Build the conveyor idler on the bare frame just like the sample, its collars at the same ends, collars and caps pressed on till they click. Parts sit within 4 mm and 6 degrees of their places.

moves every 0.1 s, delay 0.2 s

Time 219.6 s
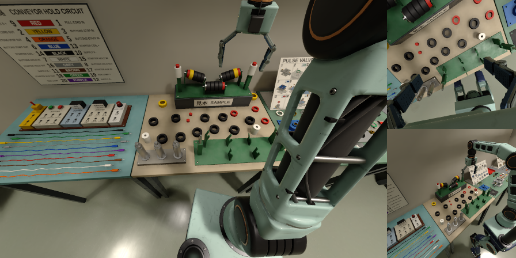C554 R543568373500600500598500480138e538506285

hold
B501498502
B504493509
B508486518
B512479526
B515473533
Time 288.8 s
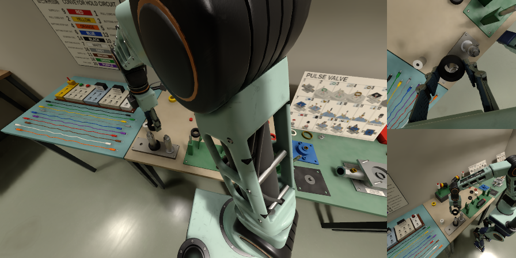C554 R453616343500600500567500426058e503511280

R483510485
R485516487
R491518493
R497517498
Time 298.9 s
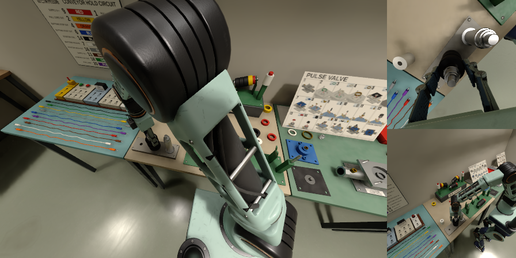C554 R446639337500600500567500426058e493518283

hold
hold
R500500500500500500515
hold
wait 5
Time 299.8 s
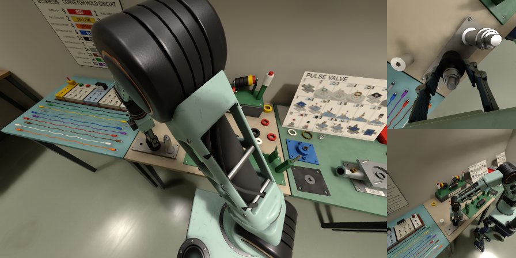C554 R446640337500600500567500426059e492518283

hold
R500493500
R500481500
R500467503501497499500
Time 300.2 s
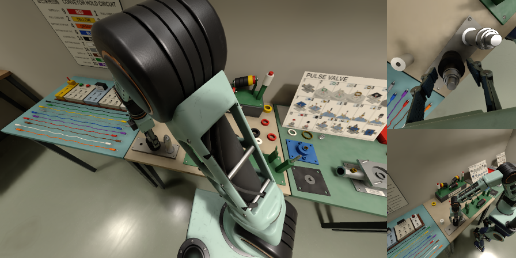C554 R446640337500600500567500426074e492518283

R502457507502492497500
R503454515503489496500
R505458526504487496500
R506467537504486496500e499502505
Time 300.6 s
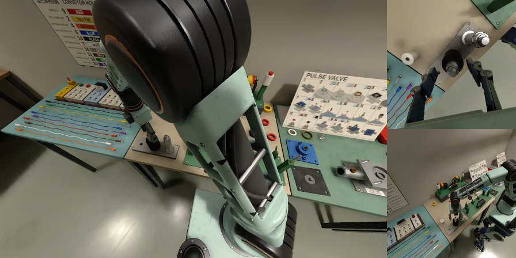C554 R446627338502600502571500430074e497515280

R507480545504487497500e494508513
R508493550505487497500
R509503552506487497500
R508509551506487497500
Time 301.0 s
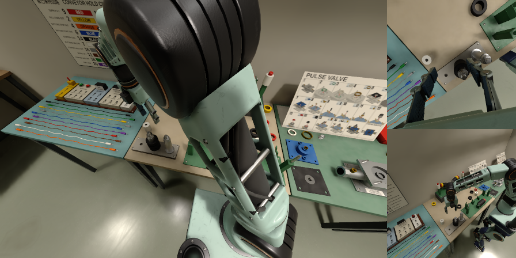C554 R448612353506599509584500446074e497515283

R508514551506486497500
R508518549506487498500
R507520548506487499500
R507522548506486499500
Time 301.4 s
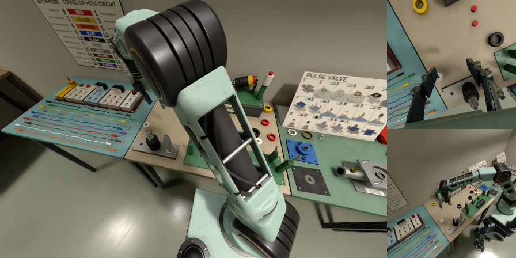C554 R452615376508598518593499464074e494523293

R507524547506486499500
R507526546507487500500
R506527545507487500500
R506528544507487500500
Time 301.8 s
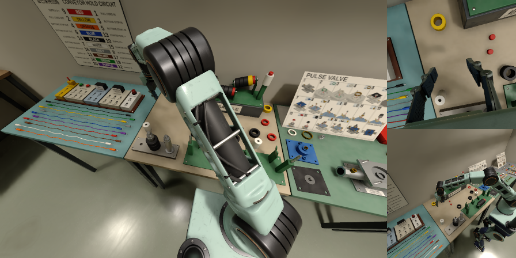C554 R455625397505596527599499484074e493532305

R506529544507487501500
R506529543507486501500
R505531542506486501500
R504529536505489501500
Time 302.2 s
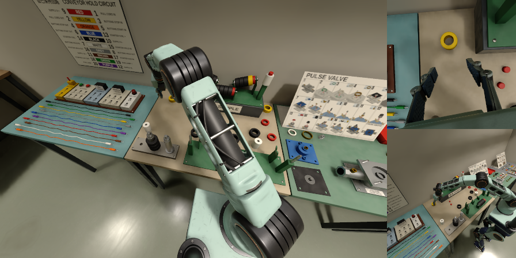C554 R458637417499593536600499503074e496543317

R503524528504493501500
R501515516503496501500
R500506506
R499501501
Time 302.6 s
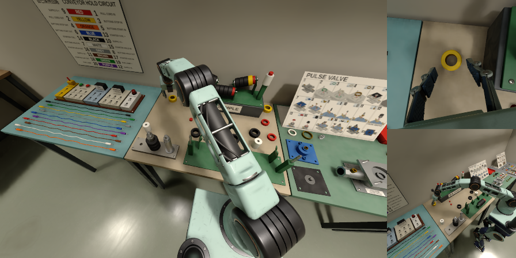C554 R460649432492591541598499520074e500557327

hold
hold
hold
R499510503
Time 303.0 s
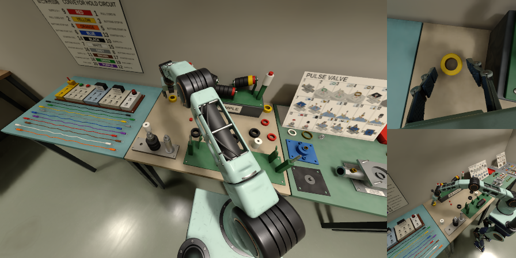C554 R460651434491590543598500521074e500559328

R498520507
R498522508
R498516507
R499508504
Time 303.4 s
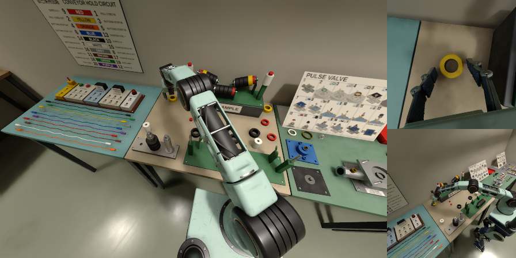C554 R459656436491590543598500521074e500564330

hold
hold
R501499500500500500460
R500500500500500500460
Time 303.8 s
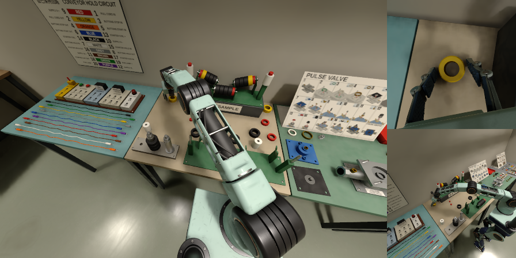C554 R459659437491590543598500521074e499569331

R500500500500500500460
R500500500500500500460
R500500500500500500490
R500500500500500500490
